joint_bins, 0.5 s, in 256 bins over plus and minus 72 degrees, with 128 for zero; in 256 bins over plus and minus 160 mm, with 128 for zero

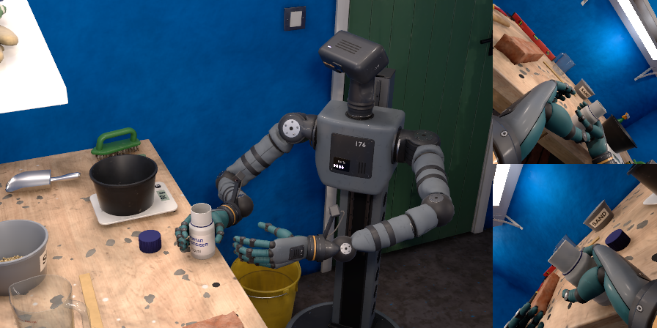R joints 22 44 -26 114 -30 -49 157, 580 -243 950, 91 42 2, 42 -90 11, 66, tips 15 8 125, 21 88 126, 4 90 125, -13 90 121, -27 91 108. L joints 84 23 -99 74 50 21 122, 552 -125 975, -19 -98 2, -98 19 -10, 88, tips 15 5 124, 21 -99 125, 4 -99 126, -13 -98 122, -27 -96 106. Torso joints 594. Camera 1789 399 1868, -81 -35 -47, -39 92 0

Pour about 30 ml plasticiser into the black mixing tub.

128 128 128 128 128 128 128 144 128 136 128 128 123 128 128 123 128 128 122 128 128 120 129 128 128 128 128 128 128 128 235 128 128 128 128 128 128 128 128 128 128 128 128 128 128 128 128
